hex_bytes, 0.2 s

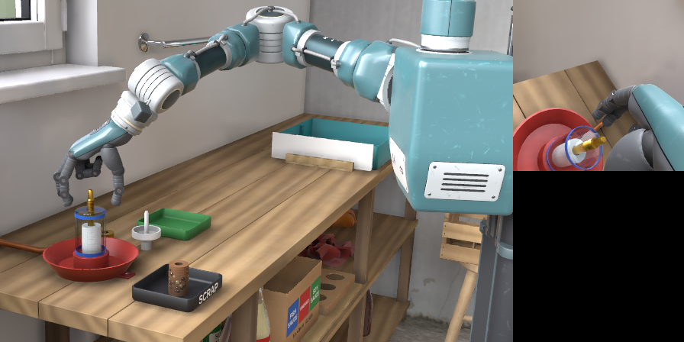R -267 372 1235, -1 100 1, -100 -1 -10, 65, tips 15 7 124, 24 87 125, 6 87 126, -10 40 63, -22 39 59. Base. Camera 502, 1 25 97, 100 -4 0

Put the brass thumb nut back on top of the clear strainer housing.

77C7F861580080964A6157FF8408008007C78008017B680080080081E800800800800800800
